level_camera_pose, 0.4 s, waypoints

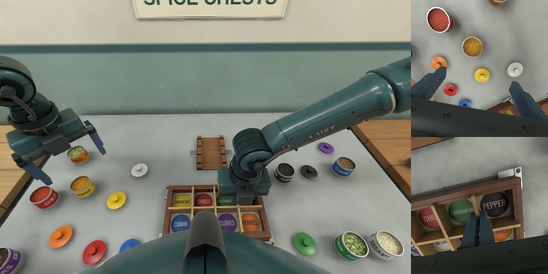R 83 465 219, -1 100 0, 100 1 2, 4. L -301 352 257, 0 100 0, 71 0 70, 110. Base. Head 0 46. Camera 501, 0 72 70, 100 0 0
R521616305499600500600501502004 L425588314500600500571500570110 B500500500 E500500

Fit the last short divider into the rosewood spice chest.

R521617305499600500600501502021
